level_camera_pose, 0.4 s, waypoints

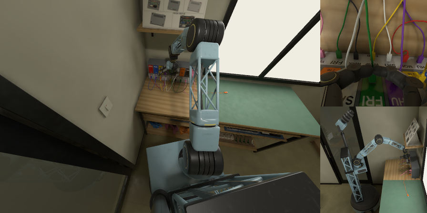R 114 715 915, 0 98 17, -99 -2 14, 0, tips 0 -13 158, 30 126 155, 0 7 161, -30 126 156. Base. Camera 1625, 0 82 58, 100 0 0
R529679479500598517401498514000t500500500i500500500m500500500r500500500 B500500500

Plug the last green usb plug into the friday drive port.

R528679480500598518401497513000t500507496m500488493
